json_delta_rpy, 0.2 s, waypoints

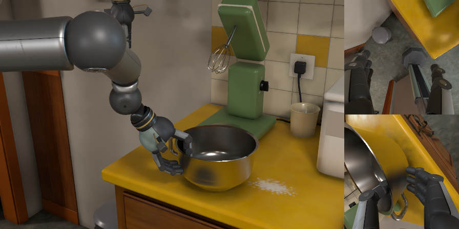R 597 -87 77, 58 5 -82, -81 -7 -58, 22, tips 0 -22 145, 23 18 146, 0 18 146, -23 18 146. L 503 311 286, 0 0 -100, 0 -100 0, 126, tips 0 76 145, 23 -74 147, 0 -74 147, -23 -74 147. Camera 384 -1066 618, 18 91 -38, 98 -20 -3

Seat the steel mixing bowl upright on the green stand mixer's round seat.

{"right": {"position": {"x": 1.2, "y": -0.5, "z": -10.6}, "grip": 0.11, "thumb": {"thumb_x": 0.0, "thumb_y": 4.0, "thumb_z": 0.0}, "index": {"index_x": 0.0, "index_y": -5.0, "index_z": 0.0}, "middle": {"middle_x": 0.0, "middle_y": -5.0, "middle_z": 0.0}, "ring": {"ring_x": 0.0, "ring_y": -5.0, "ring_z": 0.0}}, "left": {"position": {"x": 0.0, "y": 0.1, "z": -0.1}}}
